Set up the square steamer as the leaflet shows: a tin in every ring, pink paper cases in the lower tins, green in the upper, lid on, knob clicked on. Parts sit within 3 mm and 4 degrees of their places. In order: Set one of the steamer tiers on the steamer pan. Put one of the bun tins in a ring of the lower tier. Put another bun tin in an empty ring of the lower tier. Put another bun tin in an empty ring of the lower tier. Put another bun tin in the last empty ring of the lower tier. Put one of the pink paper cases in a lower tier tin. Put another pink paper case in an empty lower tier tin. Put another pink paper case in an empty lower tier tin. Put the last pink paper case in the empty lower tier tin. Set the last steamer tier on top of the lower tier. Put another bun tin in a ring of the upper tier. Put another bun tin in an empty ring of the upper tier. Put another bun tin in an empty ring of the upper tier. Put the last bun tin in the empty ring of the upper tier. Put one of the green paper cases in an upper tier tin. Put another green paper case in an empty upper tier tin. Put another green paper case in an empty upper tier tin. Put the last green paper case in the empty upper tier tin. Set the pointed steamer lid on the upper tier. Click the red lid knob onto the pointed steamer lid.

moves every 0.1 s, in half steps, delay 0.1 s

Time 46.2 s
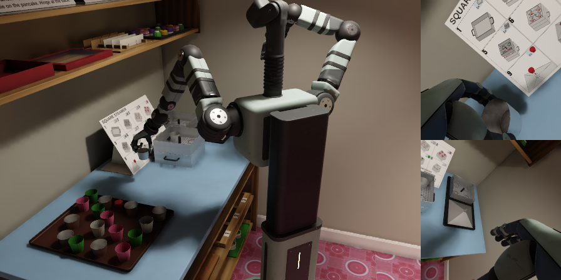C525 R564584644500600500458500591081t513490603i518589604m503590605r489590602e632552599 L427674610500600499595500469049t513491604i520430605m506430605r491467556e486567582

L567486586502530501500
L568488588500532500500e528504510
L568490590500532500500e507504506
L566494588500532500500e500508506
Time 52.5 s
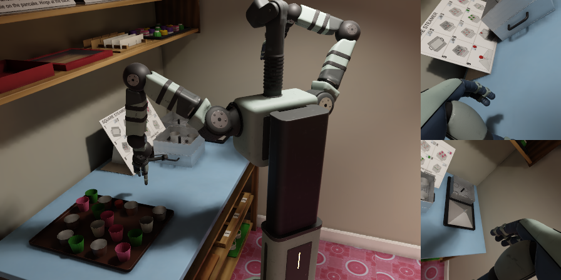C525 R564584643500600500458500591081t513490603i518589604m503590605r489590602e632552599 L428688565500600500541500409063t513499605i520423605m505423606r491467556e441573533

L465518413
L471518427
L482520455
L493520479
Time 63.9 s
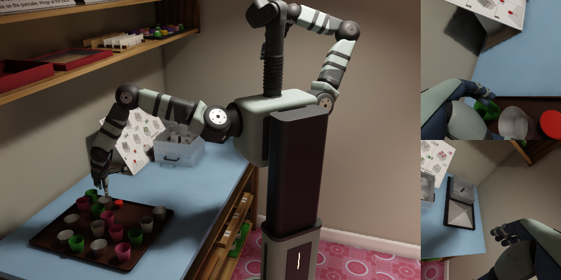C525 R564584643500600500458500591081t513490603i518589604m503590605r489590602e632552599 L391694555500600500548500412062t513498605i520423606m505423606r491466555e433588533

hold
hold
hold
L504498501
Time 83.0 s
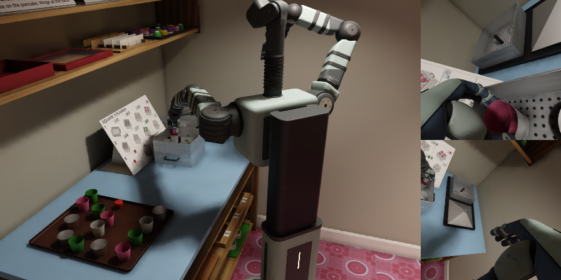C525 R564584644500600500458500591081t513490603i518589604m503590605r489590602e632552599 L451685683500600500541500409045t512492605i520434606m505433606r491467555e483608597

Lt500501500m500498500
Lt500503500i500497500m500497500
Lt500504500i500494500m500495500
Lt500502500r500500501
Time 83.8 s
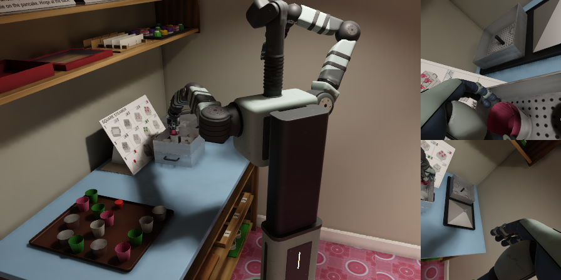C525 R564584644500600499458500591081t513490603i518589604m503590605r489590602e632552599 L450680682500600500542500409057t512495605i520426606m505426606r491467555e484603597

L492468427500492500500
L487482402500492500500e526414482
L485492392500492500500e523426479
L481498384500490500500e503434474
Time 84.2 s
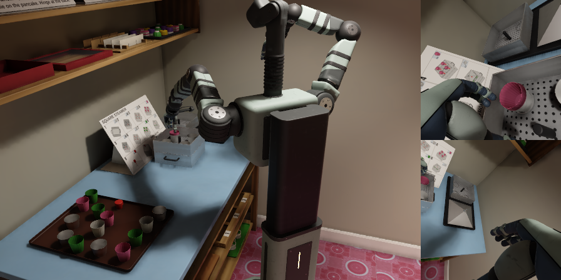C525 R564584644500600500458500591081t513490603i518589604m503590605r489590602e632552599 L448676665500600500547501412058t512496605i520426606m505426606r491467555e489584594

L483500385498490499500e489440468
L483502387498490499500
L485502387498490499500
L481502386498490499500
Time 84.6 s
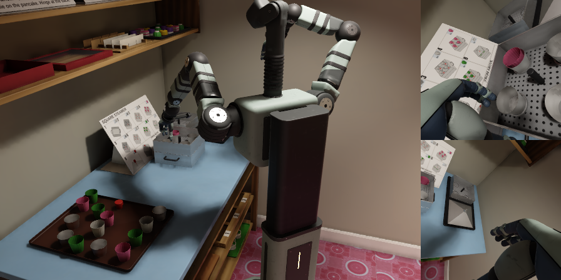C525 R564584644500600499458500591081t513490603i518589604m503590605r489590602e632552599 L446676644500600500552501415058t512496605i520426606m505426605r491467555e488575588

L476502387500490500500
L471506392500490500500
L465508392498490499500
L462510393498490499500
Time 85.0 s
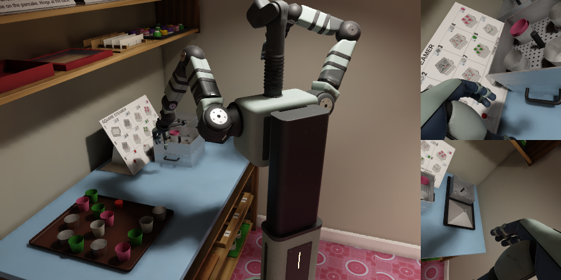C525 R564584644500600499458500591081t513490603i518589604m503590605r489590602e632552599 L441677621500600500558501419058t512496605i520426606m505426605r491467555e484568583

L460510393500490500500
L460512395500490500500
L460512395500492500500
L462510393498492499500
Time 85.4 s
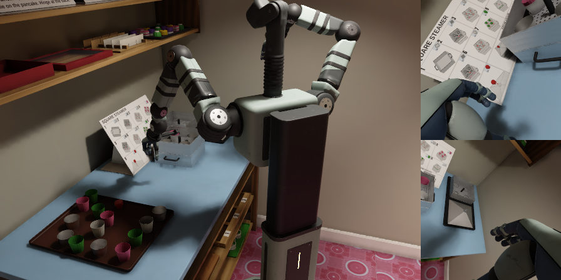C525 R564584644500600499458500591081t513490603i518589604m503590605r489590602e632552599 L433679599499600500564500423058t512496605i520426606m505426605r491467555e473566576

L464510394498490499500
L468510393500490500500
L471512392500490500500
L476512389500490500500e435514429
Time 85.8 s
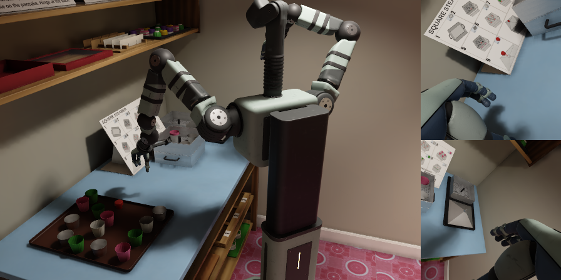C525 R564584644500600499458500591081t513490603i518589604m503590605r489590602e632552599 L426681577500600500569500428058t512496605i520426606m505426605r491467555e458567564

L478510389500490500500e443516425
L484510389500490500500e449518419
L489512388500490500500
L493510388500490500500
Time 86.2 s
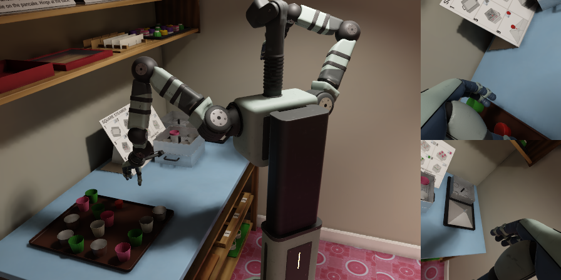C525 R564584643500600500458500591081t513490603i518589604m503590605r489590602e632552599 L421684552500600500575500434058t512496605i520426606m505426605r491467555e444571542

L495510388500492500500
L499510387500492500500
L505510389500490500500
L509510390500490500500
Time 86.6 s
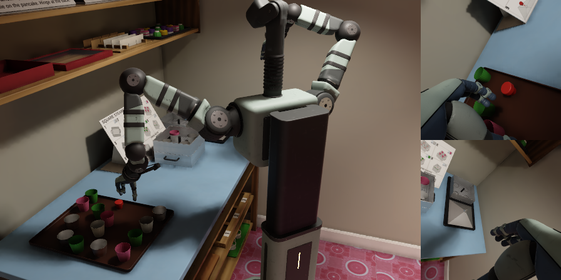C525 R564584643500600500458500591081t513490603i518589604m503590605r489590602e632552599 L421686528500600500579500439058t512496605i520426606m505426605r491467555e438577526

L511510391500490500500
L511510391500490500500
L511510389498490499500
L514510387500492500500
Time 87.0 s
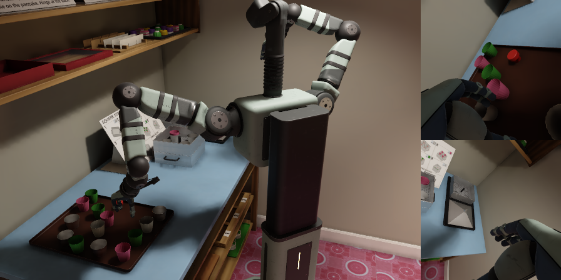C525 R564584643500600500458500591081t513490603i518589604m503590605r489590602e632552600 L423689505500600500583500445058t512496605i520426606m505426605r491467555e435586513

L513510389500492500500e500544434
L512510399500490500500e506544437
L510510413499490502500e503544453
L507514440e504538464
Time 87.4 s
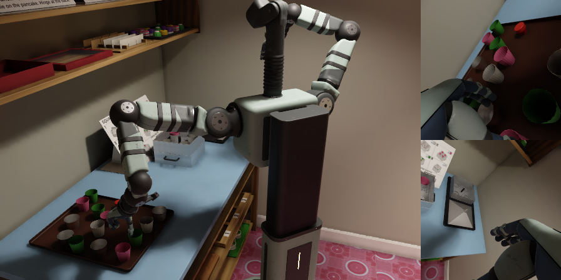C525 R564584643500600500458500591081t513490603i518589604m503590605r489590602e632552600 L425691486500600500586500449058t512496605i520425606m505425605r491467555e435593503

L504520470e502528478
L503516490
L503506497
hold
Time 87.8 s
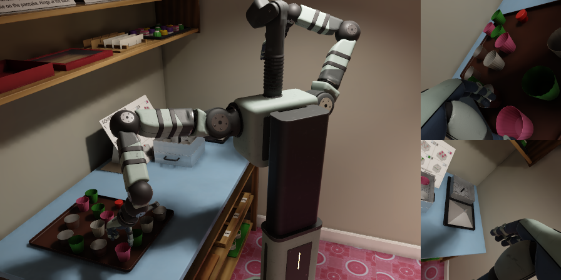C525 R564584643500600500458500591081t513490603i518589604m503590605r489590602e632552600 L425694480500600500587500451058t512496605i520425606m505425605r491467555e436600498

hold
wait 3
L504498501
hold
hold
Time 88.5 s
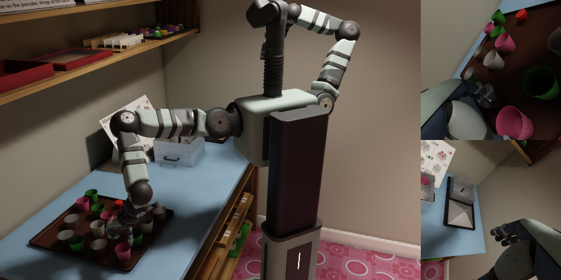C525 R564584643500600500458500591081t513490603i518589604m503590605r489590602e632552600 L426694480500600500587500451058t512496605i520425606m505425605r491467555e436600498

hold
L502506499
L503516497
L504526495
L504530495t500499500m500502500
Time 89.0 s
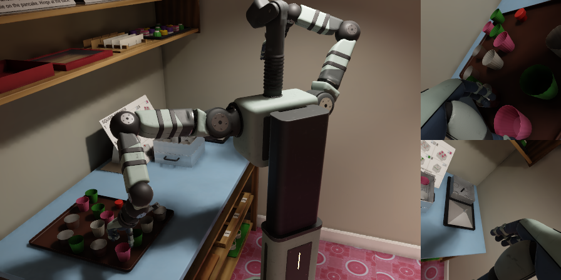C525 R564584643500600500458500591081t513490603i518589604m503590605r489590602e632552600 L426696480500600500587500451058t512496605i520425606m505425605r491467555e436601498

L503524497t500496500i500504500m500505500
L504514499
L502504501t500496500m500505500
Lt500496500i500504500
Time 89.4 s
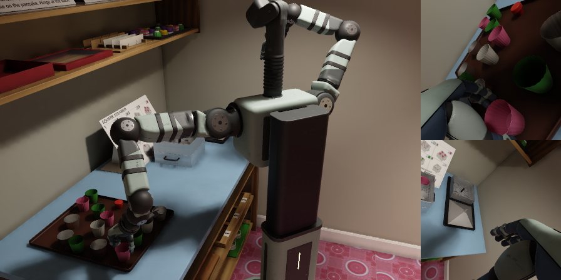C525 R564584643500600500458500591081t513490603i518589604m503590605r489590602e632552600 L426701479500600500587500451052t513493605i520428606m505429606r491467555e436605496

Lt500498500i499501500
Lt500493499i499503499m500504499r500499498
Lt501488499i499505500m500506499r500500497
L502496499t501488499i500505500m500507499
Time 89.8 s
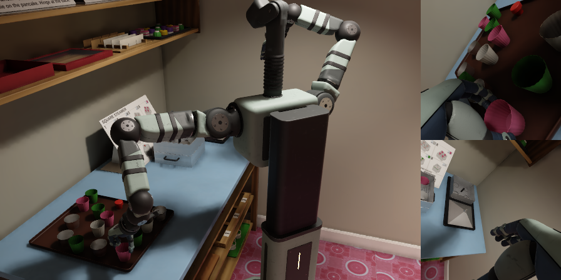C525 R564584643500600500458500591081t513490603i518589604m503590605r489590602e632552600 L426701479500600500587500451045t513489604i520432605m505432605r491466554e436605496

L502476499t500489499i500506500m500509499r500500498
L503452503500502500500t500492499i500505499m500507499r500500498
L502428515500504500500t500494499i500503499m500505499r500500498e502438521
L499416533500506500500t500496500i500501500m500504499r500500498e505418535
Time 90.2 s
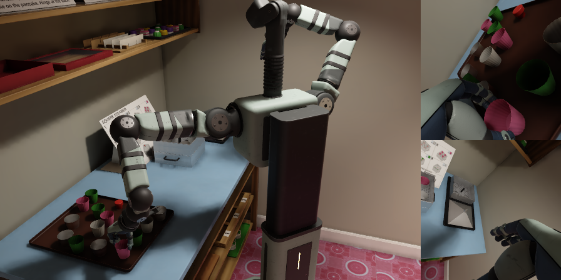C525 R564584643500600500458500591081t513490603i518589604m503590605r489590602e632552600 L426695480500600500586500450043t513489604i520434605m505433606r491466551e436598499

L494436565500508500500t500496500m500503499r500499498e508416546
L490466593500510500500t500497500r500499500e507426554
L487482611500510500500i499500500m500502500
L486486613501508498500t500497500r500500502
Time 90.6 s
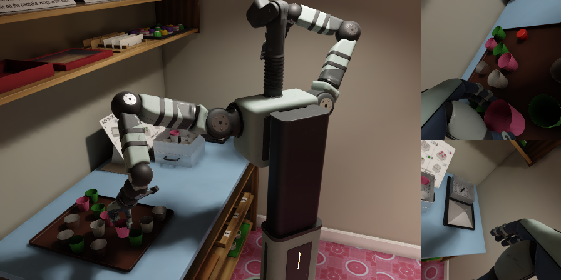C525 R564584643500600500458500591081t513490603i518589604m503590605r489590602e632552600 L424684495499600500583500445044t513490605i520433605m505433605r491465550e437582509

L489488609501508498500t500498500r500500502
L487486609502510501500i501500500r500500502
L489486611502510501500t500497500
L489486611500508500500t500495500i500501500
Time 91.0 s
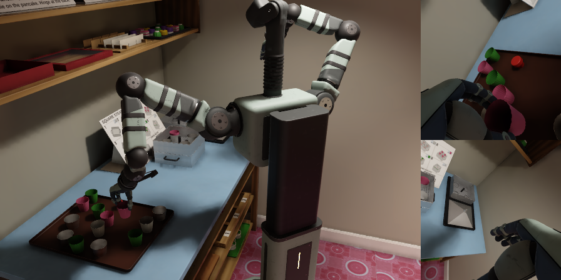C525 R564584644500600500458500591081t513490603i518589604m503590605r489590602e632552600 L421682516500600500580500440045t513490605i519433605m505433606r491465552e439575519

L489486611500508500500
L491486610500510500500t500496500
L495486611502510501500i500501500
L501484611502510501500t499497500
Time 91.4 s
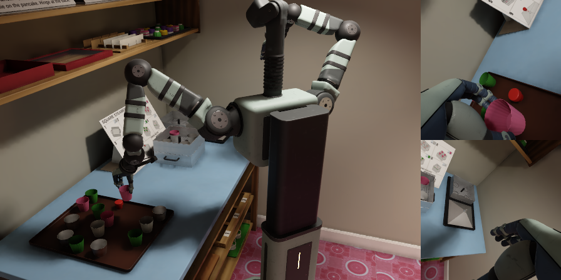C525 R564584644500600500458500591081t513490603i518589604m503590605r489590602e632552600 L418679542500600500575499434044t513490605i520433605m505433606r491465553e445567538

L510484611499508502500
L520484610499510502500
L531486609502510501500
L536484604502510501500t500496499m500503499
